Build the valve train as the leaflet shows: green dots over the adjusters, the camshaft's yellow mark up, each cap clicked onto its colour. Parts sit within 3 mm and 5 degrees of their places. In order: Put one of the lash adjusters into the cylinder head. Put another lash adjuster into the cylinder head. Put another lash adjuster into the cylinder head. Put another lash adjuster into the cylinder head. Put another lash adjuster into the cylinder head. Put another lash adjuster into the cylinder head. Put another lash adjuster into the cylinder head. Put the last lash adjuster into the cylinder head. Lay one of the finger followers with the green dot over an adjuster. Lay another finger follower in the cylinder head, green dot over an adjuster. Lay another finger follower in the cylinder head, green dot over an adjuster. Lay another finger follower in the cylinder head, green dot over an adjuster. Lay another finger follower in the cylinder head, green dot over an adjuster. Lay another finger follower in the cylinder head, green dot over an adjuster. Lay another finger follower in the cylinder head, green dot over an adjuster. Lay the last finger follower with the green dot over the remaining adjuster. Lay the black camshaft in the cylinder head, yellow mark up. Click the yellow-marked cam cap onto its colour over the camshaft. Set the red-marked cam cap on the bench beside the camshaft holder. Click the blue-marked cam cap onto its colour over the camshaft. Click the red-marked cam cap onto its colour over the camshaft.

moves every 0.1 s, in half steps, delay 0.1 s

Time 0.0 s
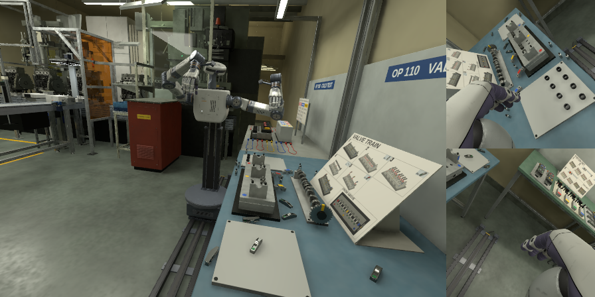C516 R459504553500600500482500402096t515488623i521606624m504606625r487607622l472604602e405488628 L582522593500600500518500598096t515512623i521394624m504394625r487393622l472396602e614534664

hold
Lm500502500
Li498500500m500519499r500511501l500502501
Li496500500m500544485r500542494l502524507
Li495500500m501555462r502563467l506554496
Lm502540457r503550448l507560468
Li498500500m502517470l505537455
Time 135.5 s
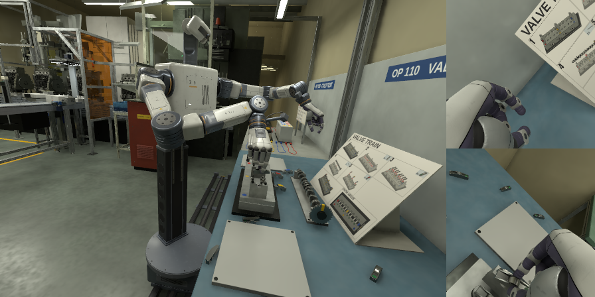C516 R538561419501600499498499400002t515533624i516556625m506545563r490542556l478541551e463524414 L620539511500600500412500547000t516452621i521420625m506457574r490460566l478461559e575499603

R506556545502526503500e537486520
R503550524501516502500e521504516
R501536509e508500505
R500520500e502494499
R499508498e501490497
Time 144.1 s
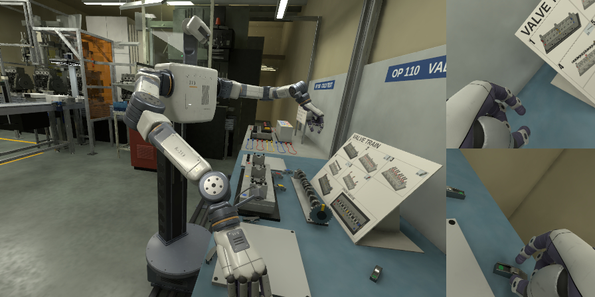C516 R520595327512598484541480411000t518547622i521580626m507544574r490540566l479539559e444517403 L620539511500600500412500547000t516452621i521420625m506457574r490460566l478461559e575499603

R501510502
R500506500
hold
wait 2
Rt500502499i501497501
Rt501506497
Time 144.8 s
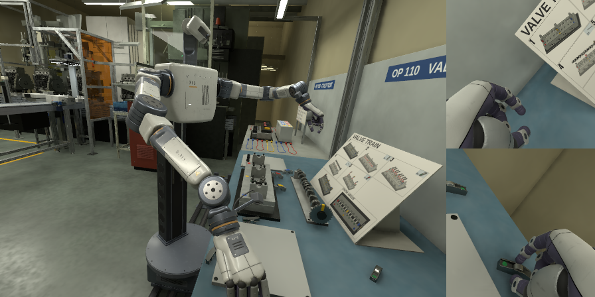C516 R520597327512598484541480411000t518547622i521580626m507544574r490540566l479539559e446519404 L620539511500600500412500547000t516452621i521420625m506457574r490460566l478461559e575499603

Rt501507496i501496500
Ri500495500
Rt500502499i500495500
Ri499495500
Rt499501500
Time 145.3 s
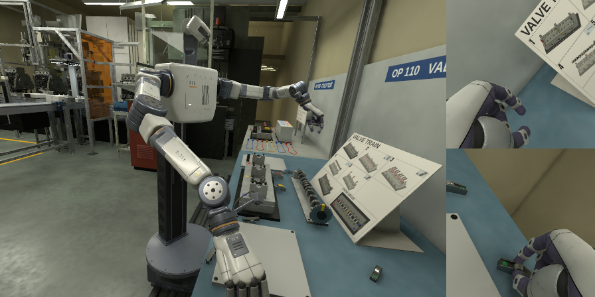C516 R520597327512598484541480411000t519552619i522576627m507544574r490540566l479539559e446519404 L620539511500600500412500547000t516452621i521420625m506457574r490460566l478461559e575499603

hold
Rt499503499
Rt499504498
Rt499505497
hold
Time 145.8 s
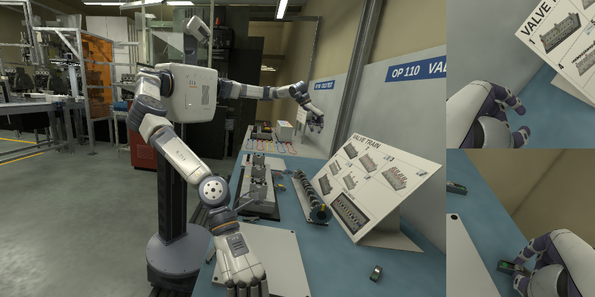C516 R520597327512598484541480411000t517552619i521576627m507544574r490540566l479539559e446519404 L620539511500600500412500547000t516452621i521420625m506457574r490460566l478461559e575499603

hold
R500492500
R500482500500498500500
R501462502500492500500
R501446506500486500500
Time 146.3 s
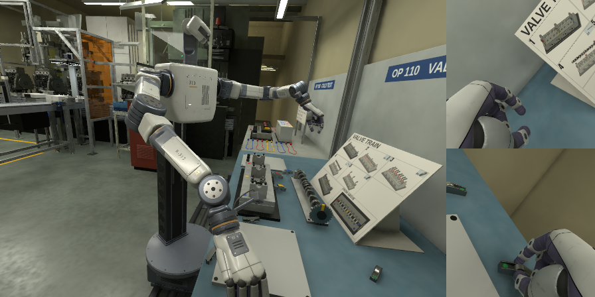C516 R520596327512598484542480411000t516553618i521576627m507544574r490540566l479539559e445518403 L620539511500600500412500547000t516452621i521420625m506457574r490460566l478461559e575499603

R502426520499476498500
R505416536499466498500e436436475
R509410562499452498500
R513414585499444498500
R516430602501440497500
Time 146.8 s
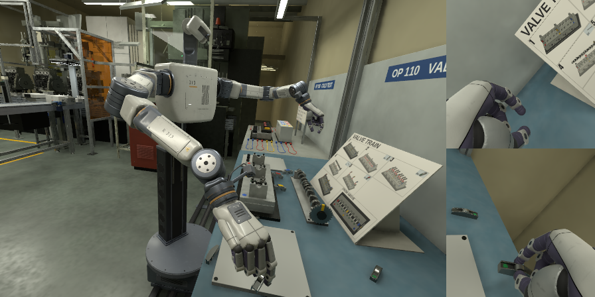C516 R522577335517598487564479426000t516553618i521576627m507544574r490540566l479539559e429503397 L620539511500600500412500547000t516452621i521420625m506457574r490460566l478461559e575499603

R519444607501438497500
R519458607501436497500
R520466604500438496500
R520474604500438496500
R520480604502438496500
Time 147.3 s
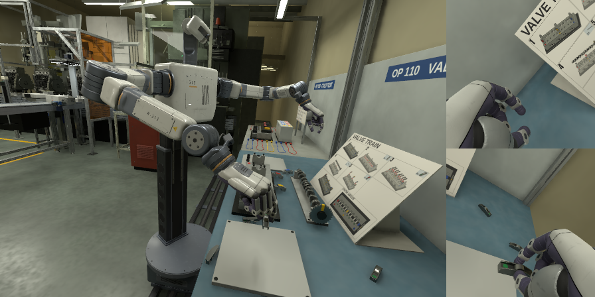C516 R526565360524597496591476465000t516553618i521576627m507544574r490540566l479539559e419500397 L620539511500600500412500547000t516452621i521420625m506457574r490460566l478461559e575499603

R519486603502436496500
R520488602502436496500
R520492602502436496500e516530504
R522492601502438496500
R520496602502438496500
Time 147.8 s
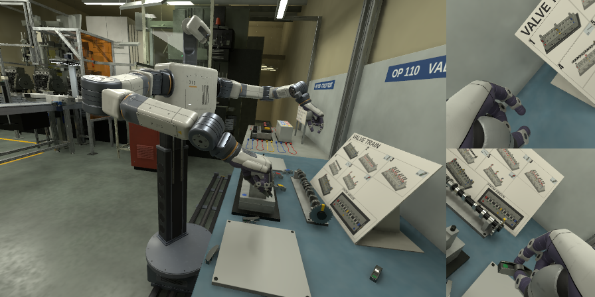C516 R530562382525597508596474509000t516553618i521576627m507544574r490540566l479539559e419507398 L620539511500600500412500547000t516452621i521420625m506457574r490460566l478461559e575499603

R522498605503438498500
R522500605503438498500
R525500609503438498500e563518509
R523502614503438498500e572514511
R525506618504440500500e577516517
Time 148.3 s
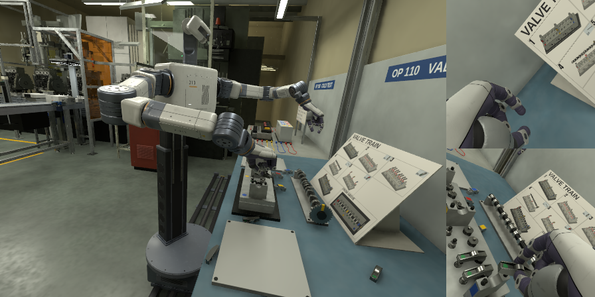C516 R536561410519596522576471558000t516553618i521576627m507544574r490540566l479539559e433513399 L620539511500600500412500547000t516452621i521420625m506457574r490460566l478461559e575499603

R525516622504440500500e583520523
R525526618503446501500e582524528
R521540599502454499500e574526531
R516550574502464499500e560530532
R508552542502476499500e540524525
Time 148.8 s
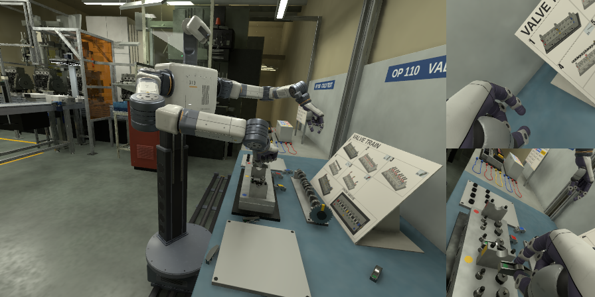C516 R541565435509595530546470583000t516553618i521576627m507544574r490540566l479539559e449517404 L620539511500600500412500547000t516452621i521420625m506457574r490460566l478461559e575499603

R503540517e524520516
R499524503500496500500
R498514501
R500506500
hold
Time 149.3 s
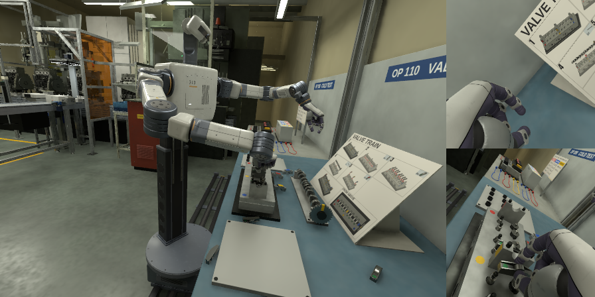C516 R542574440506595531536469588000t516553618i521576627m507544574r490540566l479539559e454522408 L620539511500600500412500547000t516452621i521420625m506457574r490460566l478461559e575499603

hold
hold
R496500500502510503500
R493502500502520508500
R493506500502518508500
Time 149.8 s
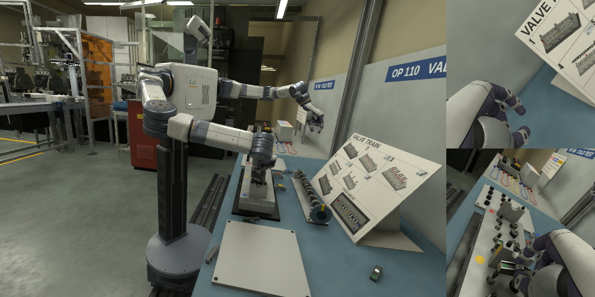C516 R541575440505595532542469585000t516553618i521576627m507544574r490540566l479539559e452522407 L620539511500600500412500547000t516452621i521420625m506457574r490460566l478461559e575499603

R496510500
R498512501
R500514500
R501512502
R501510502
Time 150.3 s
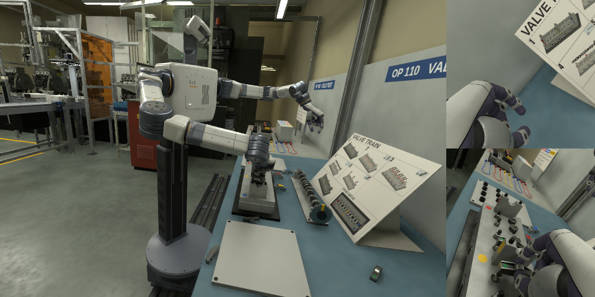C516 R541577440505595532546469583000t516553618i521576627m507544574r490540566l479539559e451523407 L620539511500600500412500547000t516452621i521420625m506457574r490460566l478461559e575499603

hold
R499502498
hold
hold
R500500500
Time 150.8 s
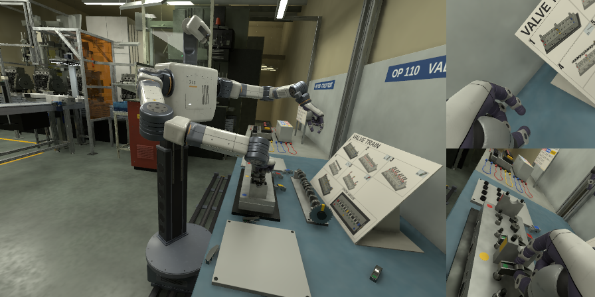C516 R541578440505595532546469583000t516553618i521576627m507544574r490540566l479539559e451524408 L620539511500600500412500547000t516452621i521420625m506457574r490460566l478461559e575499603

hold
hold
Rt498493503i500504500
Rt498490504i500505500
Rt498489504i500505500
Rt500497501i500502499
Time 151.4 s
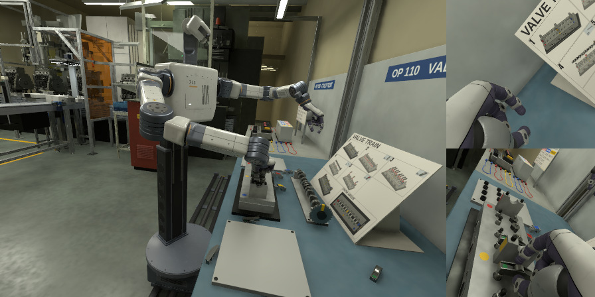C516 R541578440505595532546469583002t514545622i521579627m507544574r490540566l479539559e451524408 L620539511500600500412500547000t516452621i521420625m506457574r490460566l478461559e575499603

Rt501503499i500502499
Rt501505498
Ri500501500
Ri500500501
Rt500501500i500498501
hold
Ri500499500
Ri500502499
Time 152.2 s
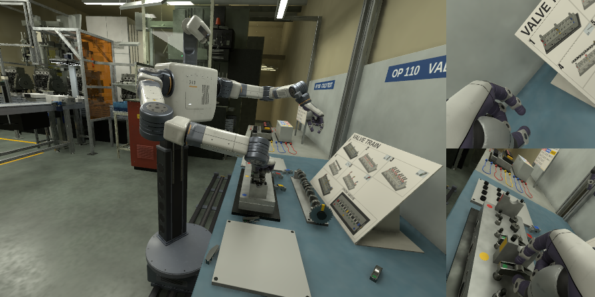C516 R541578440505595532546469583000t515549621i521578627m507544574r490540566l479539559e451524408 L620539511500600500412500547000t516452621i521420625m506457574r490460566l478461559e575499603

Rt500499501
R500496500
R500490500
R500474500501504502500i500502499
R501456497500508504500i500502499
R499438487499514510500e486458480
R494426471498522513500i500500501e478444474
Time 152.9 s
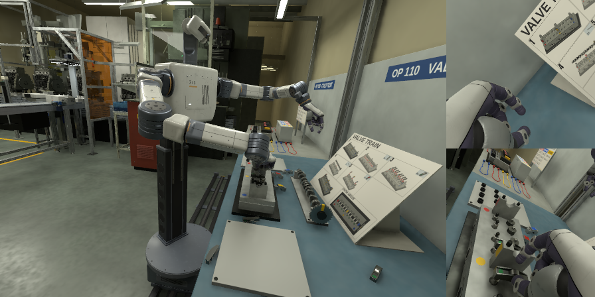C516 R541572440504595532549470582000t515547622i521581625m507544574r490540566l479539559e450520406 L620539511500600500412500547000t516452621i521420625m506457574r490460566l478461559e575499603

R489426442500532519500i500499501
R482440411501540525500
R476464384504546530500
R475490375507550531500e471472487
R475518375510552529500e479486492
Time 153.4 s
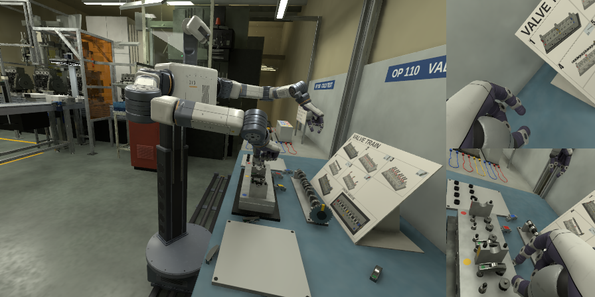C516 R537559422496594533576482563000t515547622i521580626m507544574r490540566l479539559e442509400 L620539511500600500412500547000t516452621i521420625m506457574r490460566l478461559e575499603

R478544380510550529500
R480572398514548527500
R485598423514544524500
R488608449511538519500
R495606473508528514500e522546517
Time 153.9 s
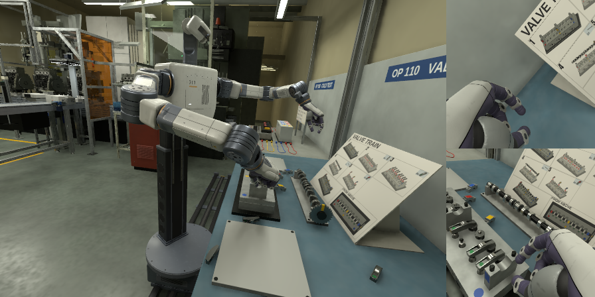C516 R532573398491588546596496527000t515547622i521580626m507544574r490540566l479539559e443515402 L620539511500600500412500547000t516452621i521420625m506457574r490460566l478461559e575499603

R498584489504516507500
R501562497502508503500
R500536500
R500522500
R500510500
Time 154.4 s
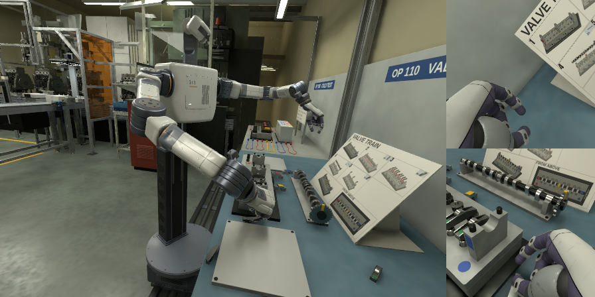C516 R531589396491586550599500516000t515547622i521580626m507544574r490540566l479539559e447522405 L620539511500600500412500547000t516452621i521420625m506457574r490460566l478461559e575499603

hold
hold
hold
Rt500466503i494500500
Rt500459503i495508500
Rt500465501i495508500
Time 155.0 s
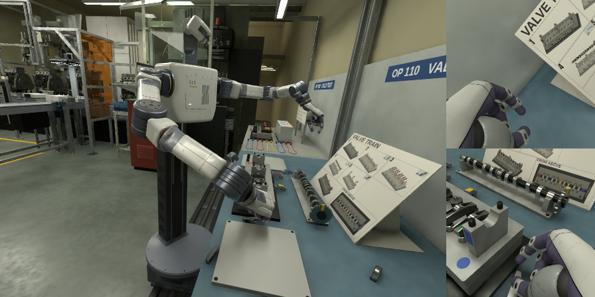C516 R531590396491587549599500517016t515531625i518581626m507544574r490540566l479539559e447522405 L620539511500600500412500547000t516452621i521420625m506457574r490460566l478461559e575499603

hold
hold
hold
hold
hold
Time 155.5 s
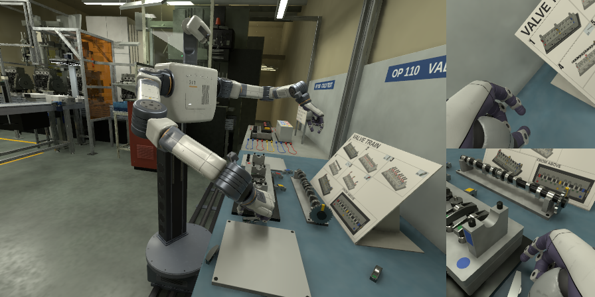C516 R531590396491587549599500517045t515505624i515588626m507544574r490540566l479539559e447522405 L620539511500600500412500547000t516452621i521420625m506457574r490460566l478461559e575499603

R500508500503500501500
R501518497510500501500
R499528498512500500500
R500530500
R501524502
R500518500
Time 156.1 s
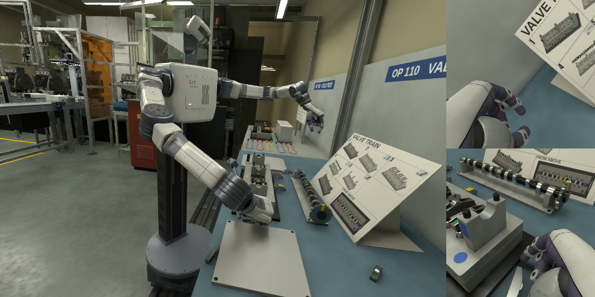C516 R531594396491584554599499517046t515505624i515588626m507544574r490540566l479539559e452526409 L620539511500600500412500547000t516452621i521420625m506457574r490460566l478461559e575499603

R498518501
R498518501i499501499
R499518503
hold
hold
